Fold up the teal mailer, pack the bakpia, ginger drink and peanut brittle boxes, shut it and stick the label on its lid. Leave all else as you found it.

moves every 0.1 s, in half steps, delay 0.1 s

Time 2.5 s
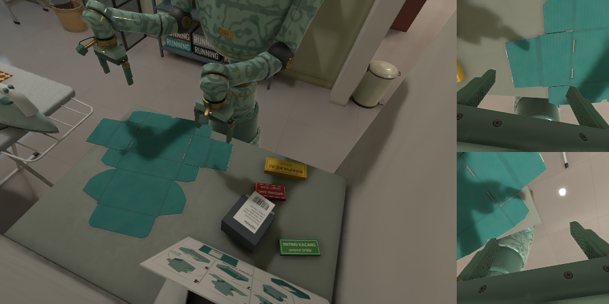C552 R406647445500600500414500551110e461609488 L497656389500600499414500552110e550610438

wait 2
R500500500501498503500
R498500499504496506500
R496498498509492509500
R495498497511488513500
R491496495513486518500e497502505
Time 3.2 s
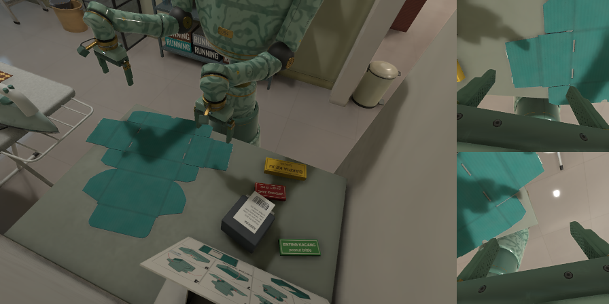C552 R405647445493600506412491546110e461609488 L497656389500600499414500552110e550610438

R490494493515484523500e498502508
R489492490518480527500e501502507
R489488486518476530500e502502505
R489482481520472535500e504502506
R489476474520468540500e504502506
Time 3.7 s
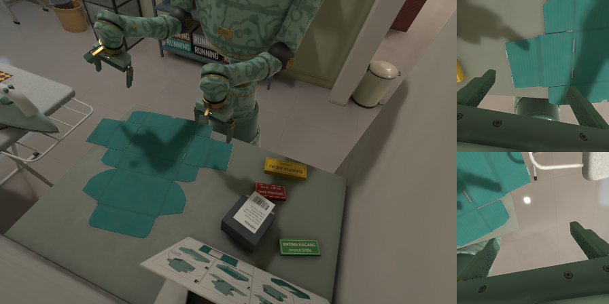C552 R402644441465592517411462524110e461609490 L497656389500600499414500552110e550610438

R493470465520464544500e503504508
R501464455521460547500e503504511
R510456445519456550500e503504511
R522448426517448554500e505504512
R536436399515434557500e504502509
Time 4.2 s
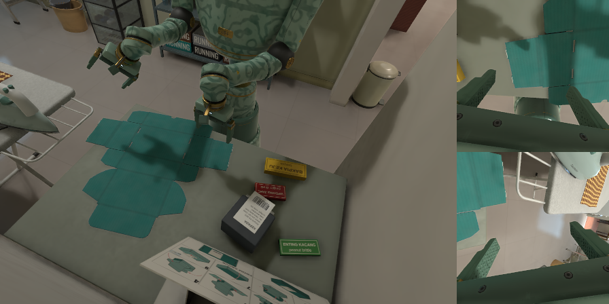C552 R404633427423563509437425481110e462610492 L497656389500600499414500552110e550610438

R549426374513424554500e502500501
R556422365509420543500e499498493
R563420359508420538500e497496487
R579416360505420539500e495494484
R596412365501420541500e493494483
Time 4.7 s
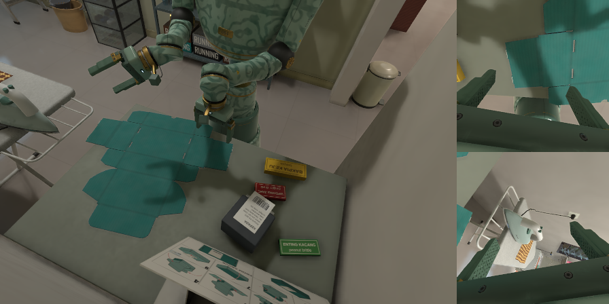C552 R420613391417528451500413450110e463609489 L497656389500600499414500552110e550610438

R614404374499420546500e491494482
R625396389497422555500e488492480
R625386405496426572500e475490478
R620380424495432592500e459486474
R610382444492442611500e447480473
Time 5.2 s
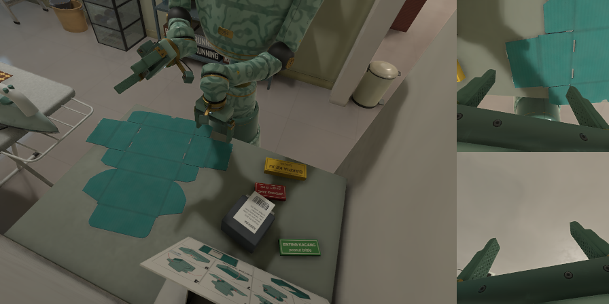C552 R453585363463491408576439476110e458607483 L497656389500600499414500552110e550610438

R605392462486450628500e437474470
R603410479480458636500e432468470
R602434494474464637500e434464471
R597458507468466636500e437462470
R588484521464466632500e439460473
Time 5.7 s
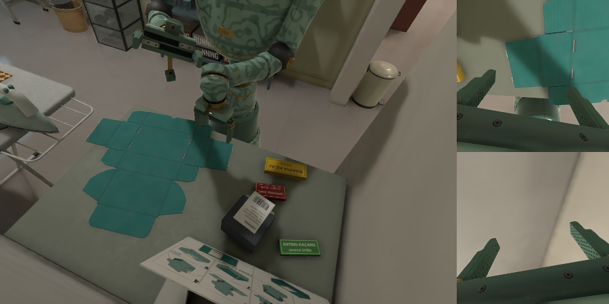C552 R482565359532469410584553511110e442598475 L497656389500600499414500552110e550610438

R574502531458466629500e440456476
R557520538455464623500e444452478
R542536544455460614500e448450478
R533542550457454606500e452444475
R527546557462448600500e454436472
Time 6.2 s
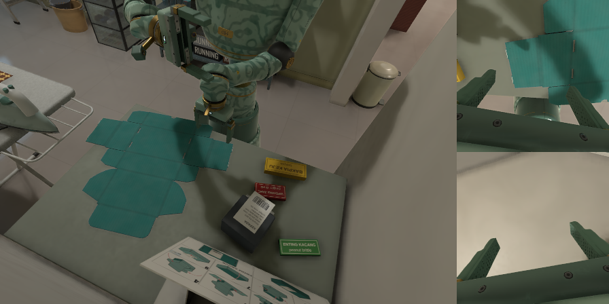C552 R497573369580503440488598488110e428586469 L497656389500600499414500552110e550610438

R518546561469444592500e458430467
R504548563476444586500
R482548561482446583500
R461546554488450579500
R441540549490454576500
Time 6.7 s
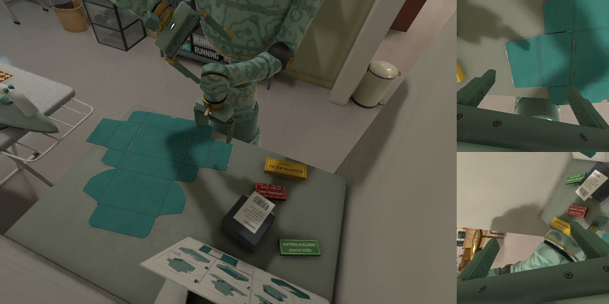C552 R495588385576560475437559449110e418567461 L497656389500600499414500552110e550610438

R427530541493458571500
R417520534495462567500
R413510525497468562500
R413502520498472555500
R418494516500474552500
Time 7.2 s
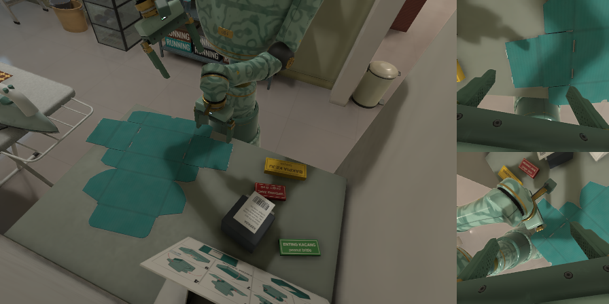C552 R473594394535593490435516425110e413550459 L497656389500600499414500552110e550610438

R423486514501478546500
R432482510500482538500
R442482508501486532500
R454484506502490526500
R466488505502492519500
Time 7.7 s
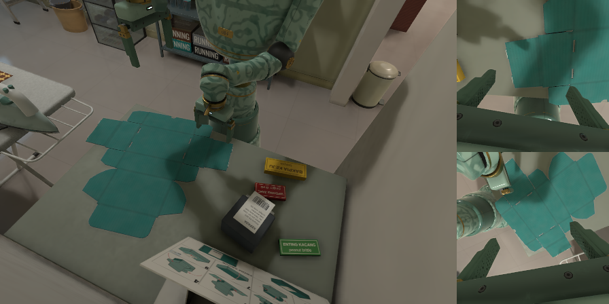C552 R455591396503600494446497416110e412539458 L497656389500600499414500552110e550610438

R478490504501494512500
R488494501501498507500
hold
R502498501500500500500
hold
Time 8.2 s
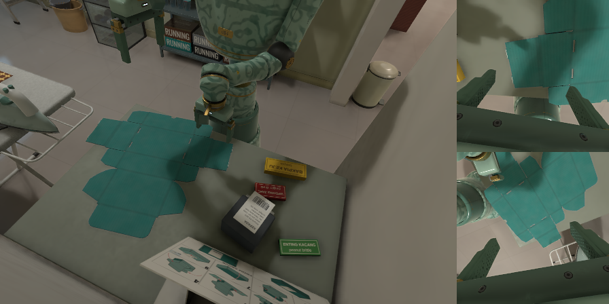C552 R452590396497600495448494415110e412537458 L497656389500600499414500552110e550610438

hold
R500500500
L500496500500502500484
L483470485500520504500
L462436465499542511485
L450416454500556513500
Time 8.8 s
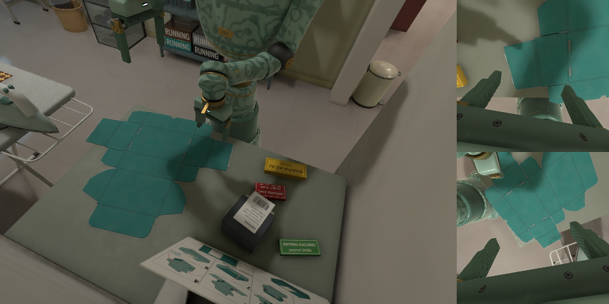C552 R452590396497600495448494415110e412537458 L493649385496600499423497564079e547608435

L446412452500560513484
L447414455500558513500
L449414456498558513484
L450414456498558513500
L450412454499558515484
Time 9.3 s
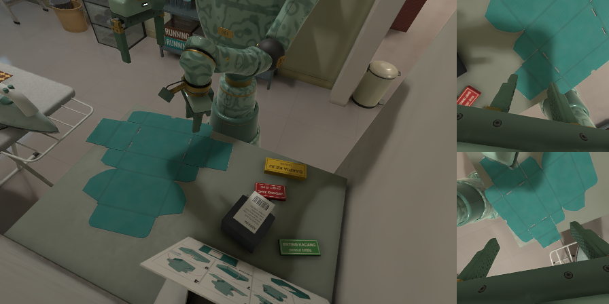C552 R452590396497600495448494415110e412537458 L479626373485599504470492595047e535597419

L449412456499556515500
L449412456500558513485
L450414456500558513500
L450412456499556515484
L452414457499556515500
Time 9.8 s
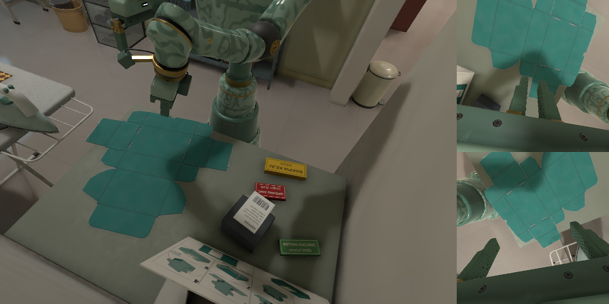C552 R452590396497600495448494415110e412537458 L465602360478596515525491596000e525574401

L454418458497556514500
L468442470497538510500
L489474487
L499496497499502502500
hold
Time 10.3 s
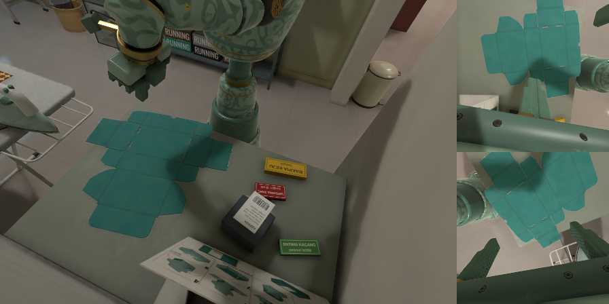C552 R452590396497600495448494415110e412537458 L458590354476595521552494585000e521554394

hold
hold
B499498501
B496494505
B493488509
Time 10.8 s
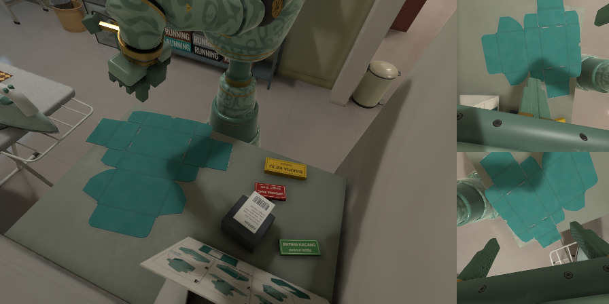C552 R452590397497600495449494414110e411537459 L459590354476595520551495586000e521554395

B490481514
B487475518
B484471521
B482467524
B480463527
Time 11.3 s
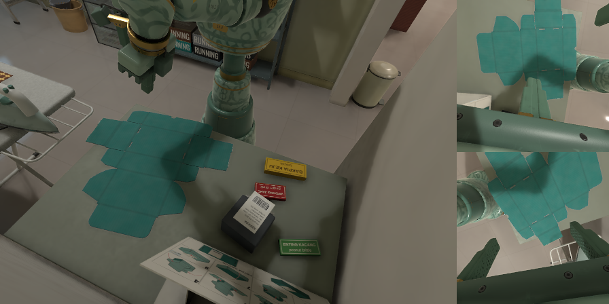C552 R450590406497600495455494411110e405537464 L460590364475595519545495589000e519554409

B478460529
B477459530
B477457531
B478457531
B478458531
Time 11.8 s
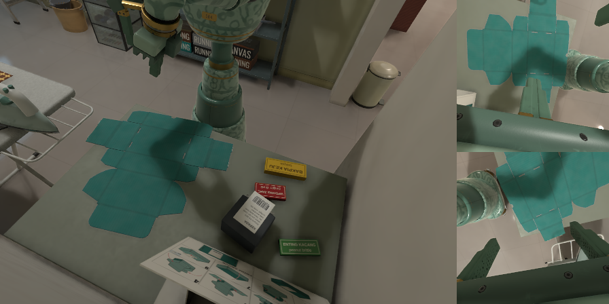C552 R446590420498600494465494406110e395537473 L461590380473595515535495594000e515554430

B478460530
B479462528
B481465525
B483469522
B486474519
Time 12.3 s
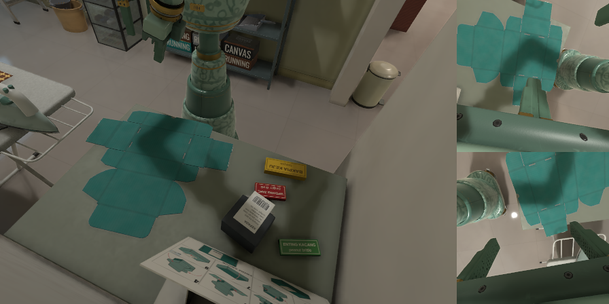C552 R442590432499600494475494403110e386537479 L460590394471595512525495597000e509554449

B489479515
B492485511
B495491507
hold
hold
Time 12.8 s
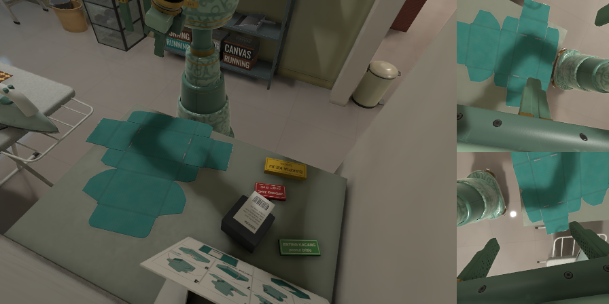C552 R440590436499600494479494403110e382537481 L460590398471595511521495598000e506554456

hold
R500502500 L500502500
R499508502e498504499 L499508502e500512500
R501518503e499510497 L501518503e498524499
R500528500e497520496 L502528501e498536499
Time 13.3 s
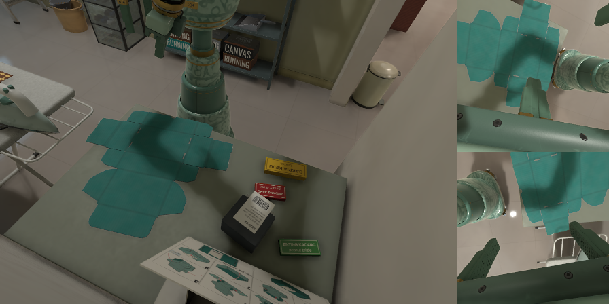C552 R440592436499600494479494403110e382539481 L460592398471595512521495598000e506557456

R500534500e497528496 L500534500e498542499
R499544502e497534496 L499544502e498548499
R499544502e497534496 L497546501e498548499
R502542501e498534495 L500544500e499548497
R502540501e498534495 L502540501e499548497
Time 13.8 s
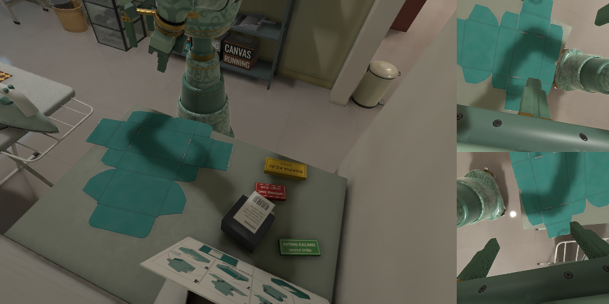C552 R440603436499600494478494403110e381547480 L460604398471595512521495598000e506569455

R502532501e498532495 L502532501e497544496
R500534500e496532494 L499532502e497544496
R499536502e496532494 L499536502e498546495
R499536502e496534494 L500538500e498548495
R502538501e496536494 L500538500e498548495
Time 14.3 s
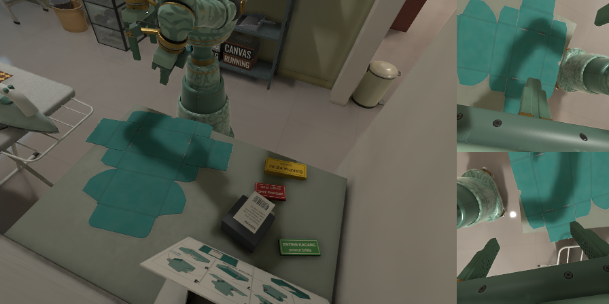C552 R440613436499600494479494403110e380556479 L460614398471595511521495598000e505582454

R502540501e496536494 L499538502e497550496
R500536500e496534494 L501538503e497548496
R499532502e496532494 L502534501e498544495
R499534502e496532494 L500534500e498544495
R500534500e497530492 L500532500e499544493
